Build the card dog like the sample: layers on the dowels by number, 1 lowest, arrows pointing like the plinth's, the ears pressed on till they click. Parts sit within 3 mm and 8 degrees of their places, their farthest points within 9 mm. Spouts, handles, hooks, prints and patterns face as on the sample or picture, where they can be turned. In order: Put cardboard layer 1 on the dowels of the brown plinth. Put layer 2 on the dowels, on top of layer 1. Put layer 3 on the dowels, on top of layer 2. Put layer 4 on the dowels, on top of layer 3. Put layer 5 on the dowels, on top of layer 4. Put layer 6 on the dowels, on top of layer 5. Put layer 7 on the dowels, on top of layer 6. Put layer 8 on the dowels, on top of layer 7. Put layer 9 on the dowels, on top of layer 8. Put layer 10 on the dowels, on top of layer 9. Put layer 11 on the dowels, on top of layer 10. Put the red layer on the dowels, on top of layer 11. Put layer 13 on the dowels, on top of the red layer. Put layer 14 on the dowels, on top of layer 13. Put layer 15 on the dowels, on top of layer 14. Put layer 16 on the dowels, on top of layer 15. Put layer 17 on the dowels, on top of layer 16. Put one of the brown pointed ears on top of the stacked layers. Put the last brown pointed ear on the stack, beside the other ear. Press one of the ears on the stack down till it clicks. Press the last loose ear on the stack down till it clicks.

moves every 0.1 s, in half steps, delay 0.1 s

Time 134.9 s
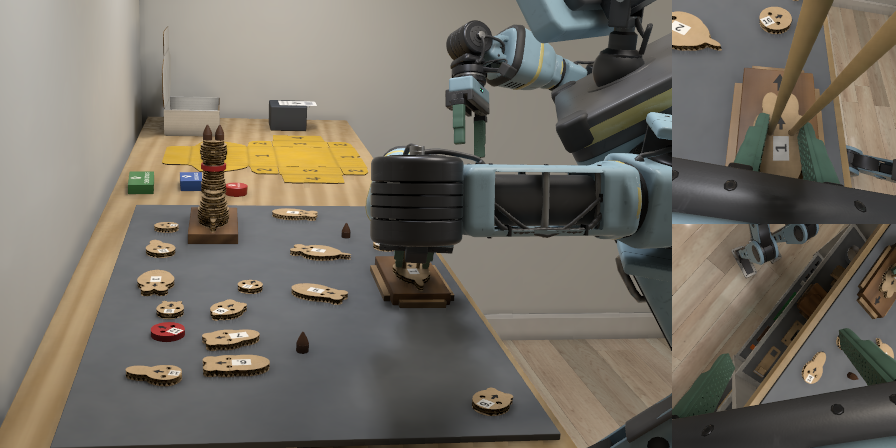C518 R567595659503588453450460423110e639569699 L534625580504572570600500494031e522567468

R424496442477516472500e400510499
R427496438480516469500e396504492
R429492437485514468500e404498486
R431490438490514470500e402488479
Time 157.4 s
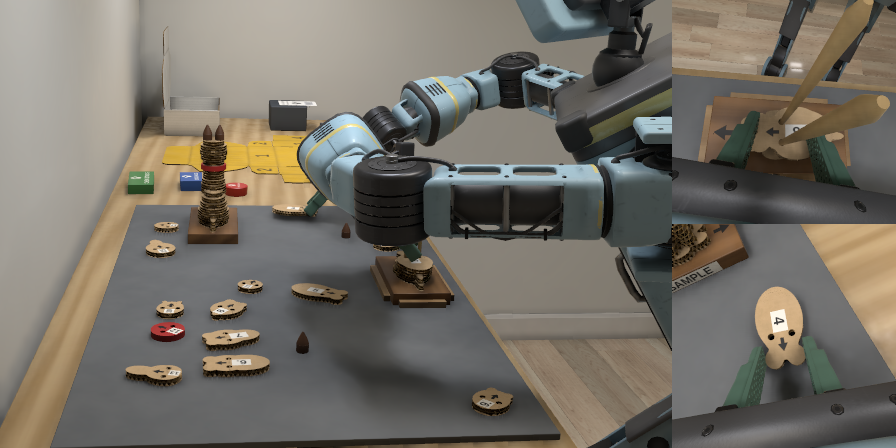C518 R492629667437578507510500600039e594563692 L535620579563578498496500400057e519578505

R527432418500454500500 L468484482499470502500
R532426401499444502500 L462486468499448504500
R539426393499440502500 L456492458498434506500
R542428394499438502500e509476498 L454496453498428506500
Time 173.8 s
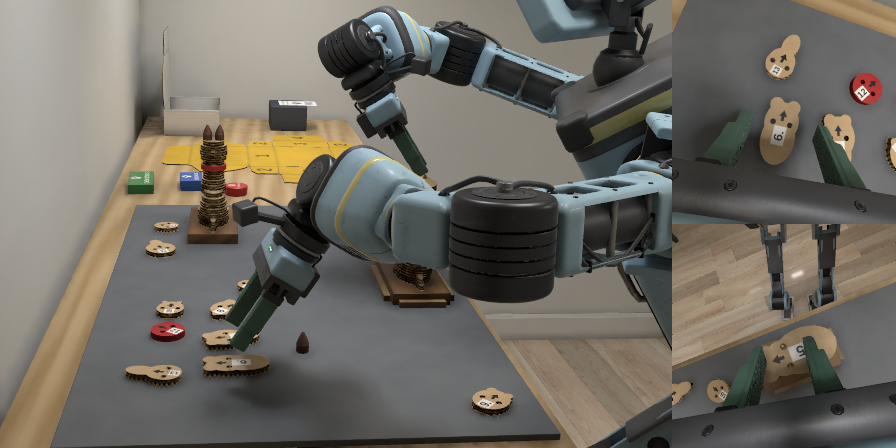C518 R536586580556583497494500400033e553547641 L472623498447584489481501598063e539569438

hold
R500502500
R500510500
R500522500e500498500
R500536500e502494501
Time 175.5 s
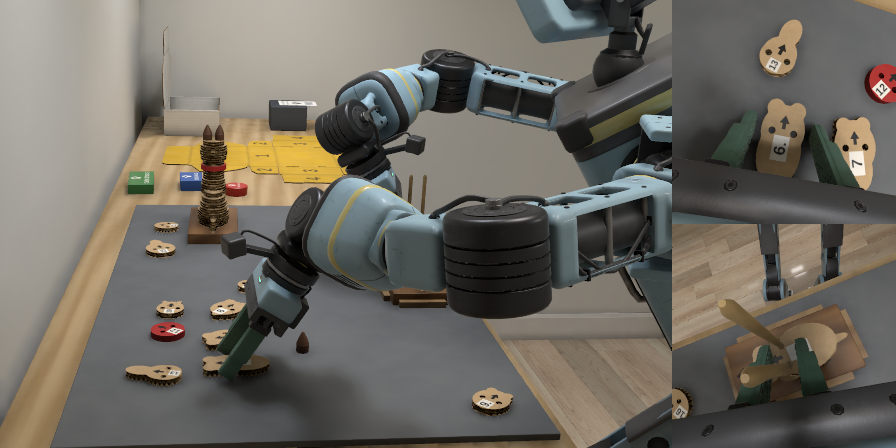C518 R536616580556583497494500400024e551560642 L469633498447584491485501599048e538573439

hold
hold
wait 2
R499500502500500500540
R498494501 L500498500
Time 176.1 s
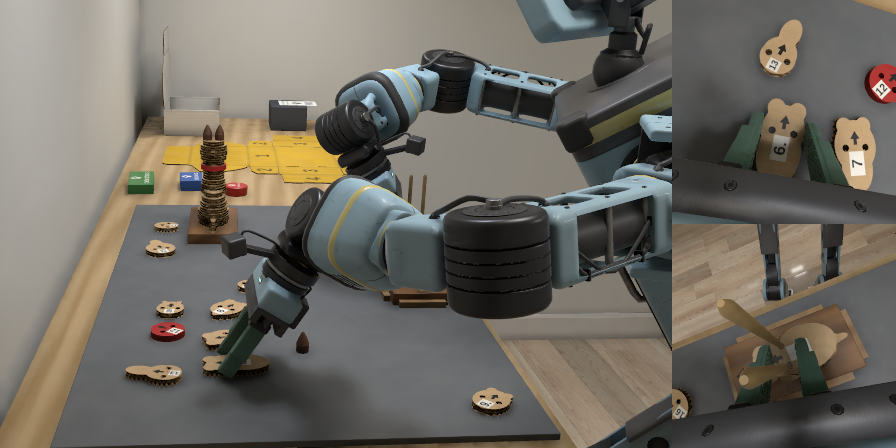C518 R536616580556583497494500400026e551560642 L469633498447584491485501599042e538573439

R487482500500502500500 L501484502
R474474503500508500500 L506466508500504500500
R453482509500530500500e504488507 L522450530500518500500e503476497
R434492518500556500506 L540440554500532500500e506470493
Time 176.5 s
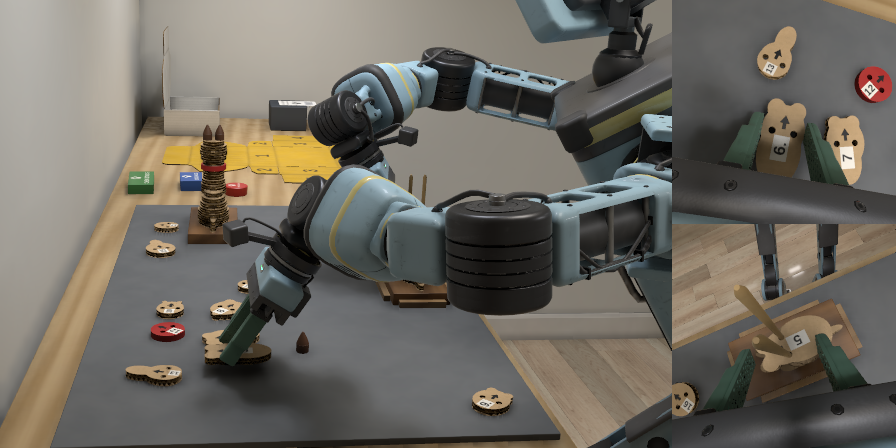C518 R532613580556583494489500401064e551559642 L470628499446584493488500599042e539572438

R421498526500572500500 L558434578500544500500e502472499
R416504529498578499500 L570432594500554500500
R412504530498578499500 L574432600500558500500
R409502531498578499500 L574432602500556500500
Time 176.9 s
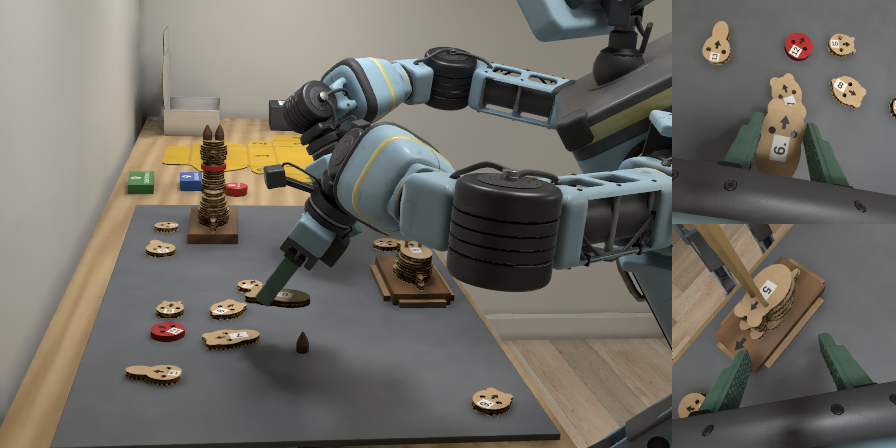C518 R515613586545582466440500420070e553559647 L483613517447584512523500597042e539566438

R411502532500578500500 L576436602500556500500
R418500530500572500500 L578438603501556498500e478460537
R434498524500550500500 L578440603501556498500e476456545
R456500516499526502500 L580440603500556500500e473460555
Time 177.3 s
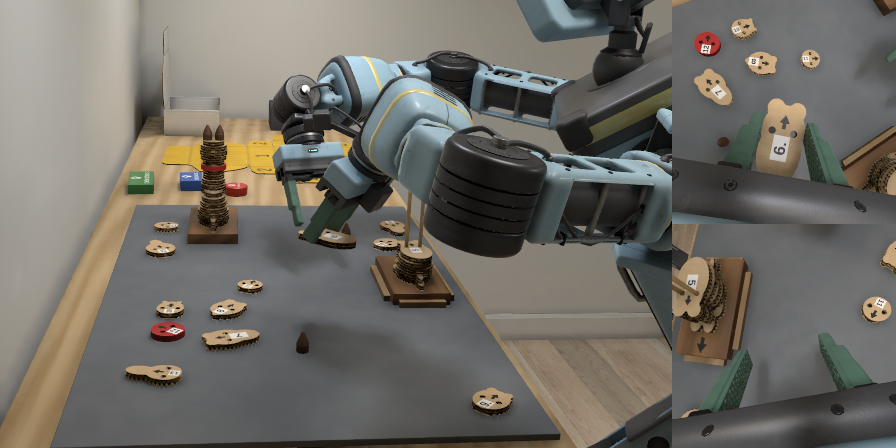C518 R497613593522582447407501463070e555561652 L499599539456584533560500580042e535559444

R477500508499510502500 L582446604500558500500e471466560
R493500502 L583450604501558498500
L587456601501556498500
L586464597502554499500
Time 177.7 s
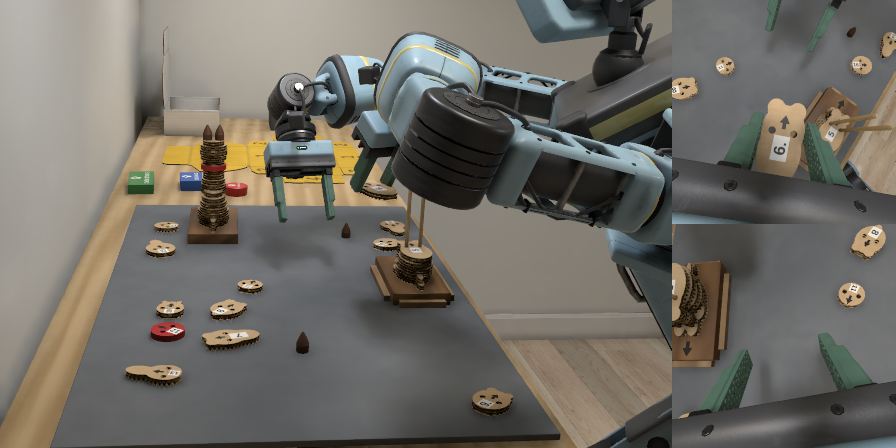C518 R492613594517582445404500470070e554562652 L517587562474584547588500547042e529551457

L575476583502548501500
L560488566500538500500e483492562
L540502541500524500500e490496539
L522512523500514500500
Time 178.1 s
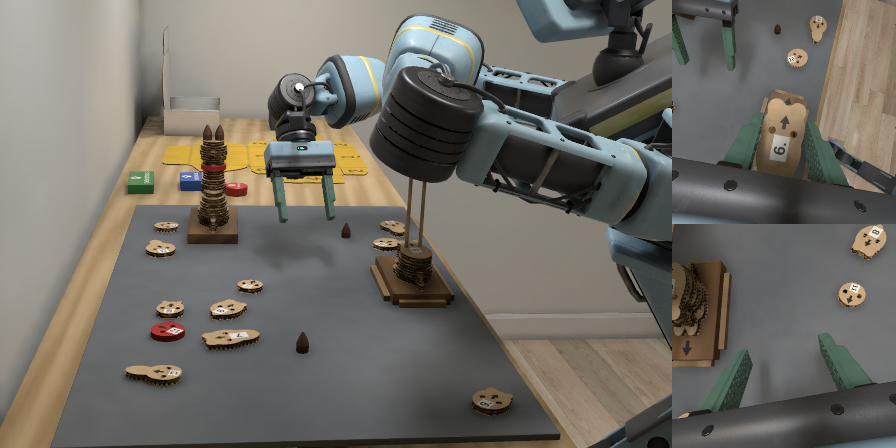C518 R492613594517582445405500470070e554561652 L532583579491584553599500516042e524548473

L510512509
hold
hold
hold
L498508499
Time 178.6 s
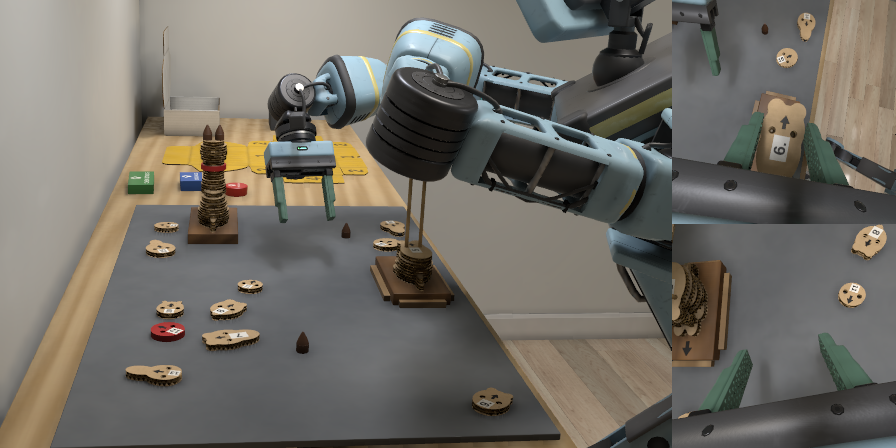C518 R492613594517582445405500470070e554561652 L534585581493584554599500512042e523549476

L498516499
L500518500
L500514500
L500508500
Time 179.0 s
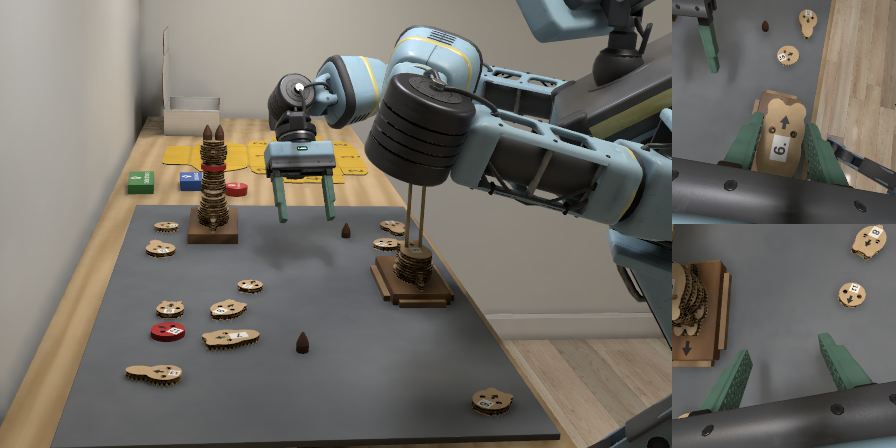C518 R492613594517582445405500470070e554561652 L534587581493584554599500512042e523550476

hold
hold
hold
L500518500
L498536499
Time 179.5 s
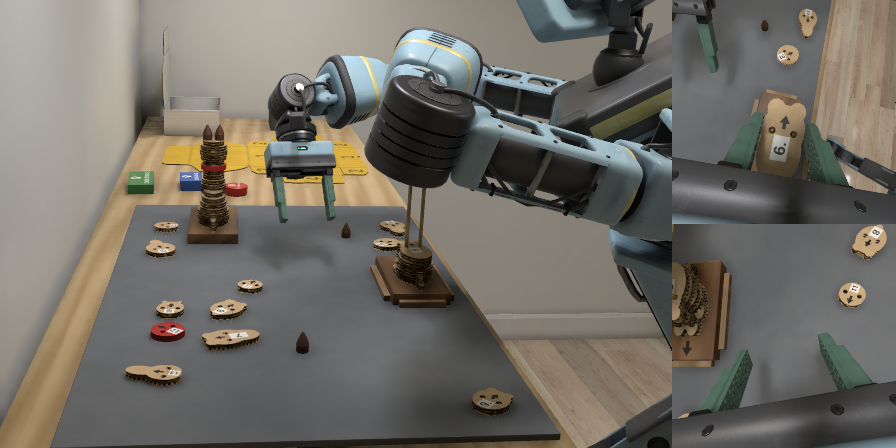C518 R492613594517582445405500470070e554561652 L534588580493584554599500512042e523551476

L498558499
L498576499e493536502
L500588500e491540502
L498588499e494544500
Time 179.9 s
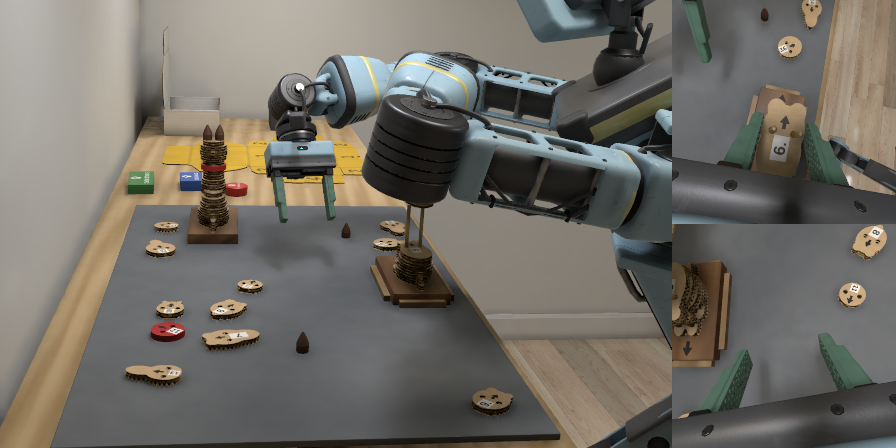C518 R492613594517582445405500470070e554561652 L534598580493584554599500512042e521556476

L498574499e495538503
L498556499
L500542500
L500528500
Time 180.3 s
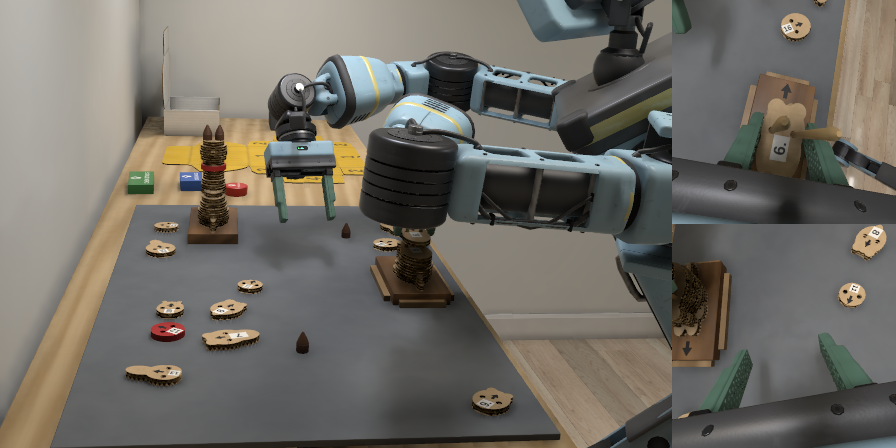C518 R492613594517582445405500470070e554561652 L534613580493584554599500512042e520564476

L498516499
hold
hold
L498504499498500499519
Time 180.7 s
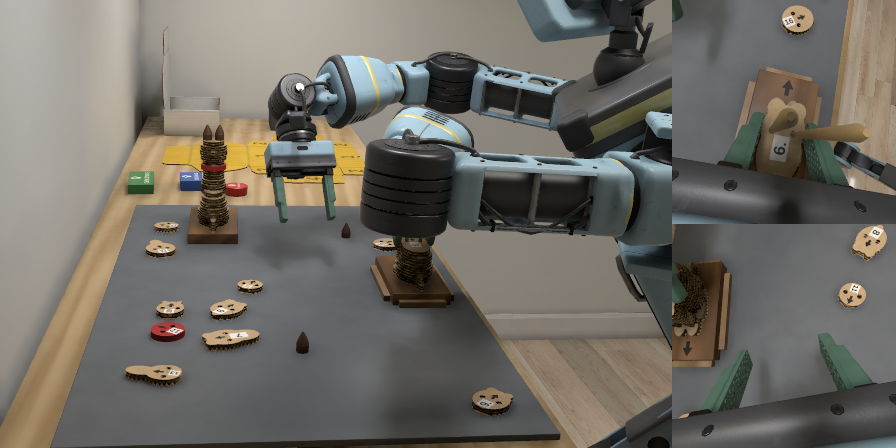C518 R492613594517582445405500470070e554561652 L534616580493584554599500512042e520566476

L498500499
L498488491
L499474477500496500500
L484468449494482498500
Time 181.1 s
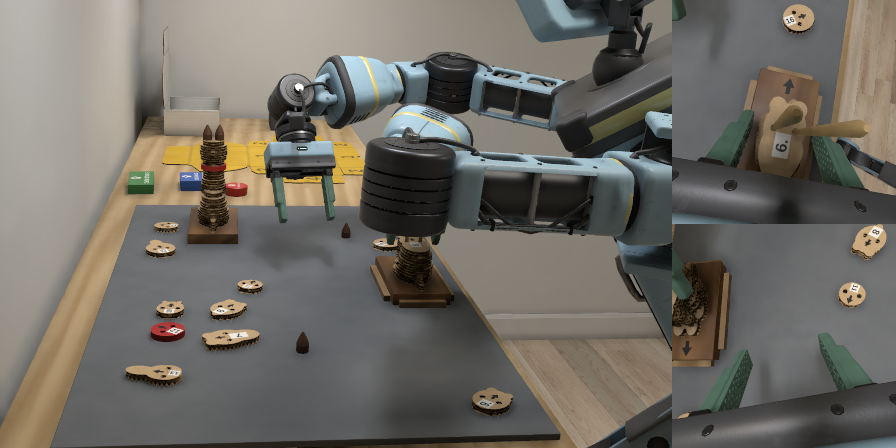C518 R492613594517582445405500470070e554561652 L534615579493584553599500513061e520566475

Re500500500 L466472427486466498500e517464451
L445484412483448495500e522464448
L430498408483434493505
L417506408487428494500
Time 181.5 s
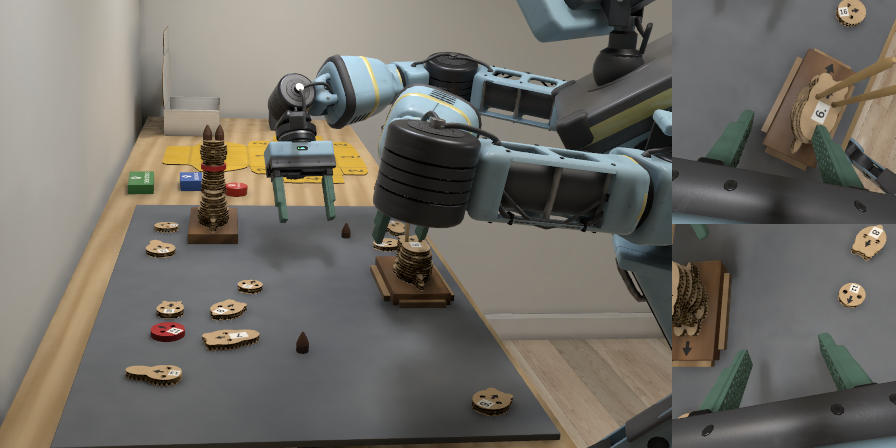C518 R492613594517582445405500470070e554562652 L525610563481589541591500542062e524559465

L411508413495428496500
L407510420499426502500e518500462
L406512424504426507500
L402510429505426512500
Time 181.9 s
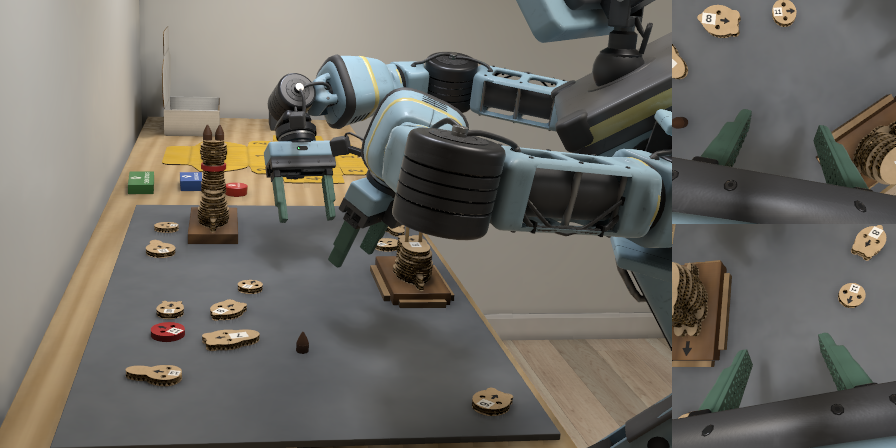C518 R492613594517582445405500470070e554561652 L506612544464590524555500583066e528559455

L402514429504428514500
L401514433503428518500e495508503
Re500502500 L404518436502428521500e488508517
L411520442498430520500
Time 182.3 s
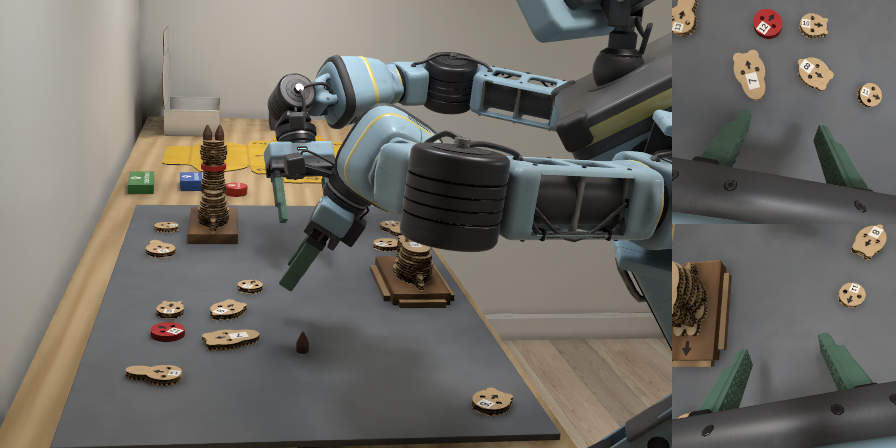C518 R492613594517582445405500470070e554562652 L485615528447585502504500600066e529562452

L418526446497436518500
L440530463496456513500
L466532481498478508500
L485520493
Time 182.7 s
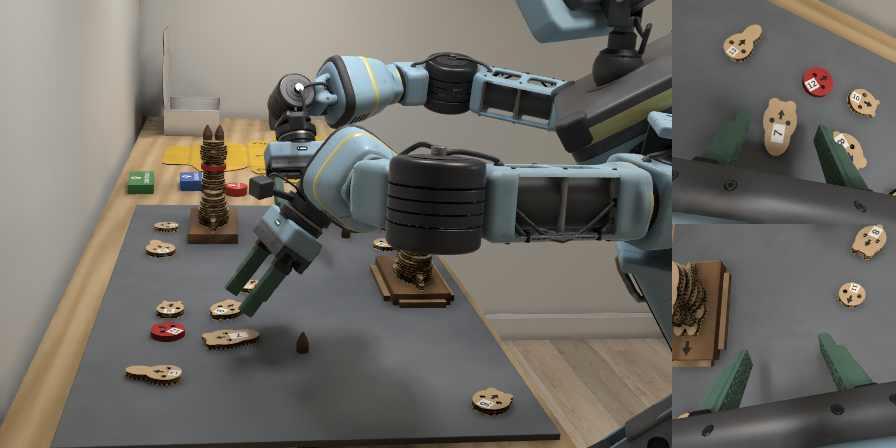C518 R492613594517582445405500470070e554562652 L470621518442578477464501593066e526565458

hold
hold
hold
hold
L496514499
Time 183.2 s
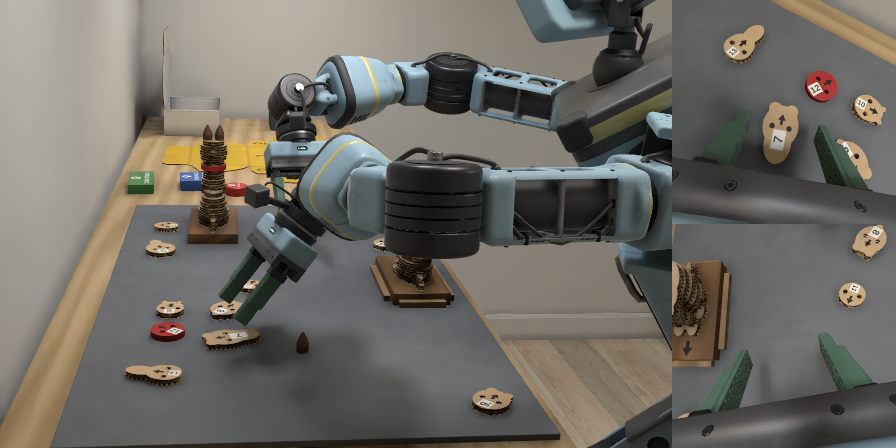C518 R492613594517582445405500470070e554562652 L468623518442578476463500593066e526567459

L490530497
L489538497
L489536497e499512504
L490528497e499506504
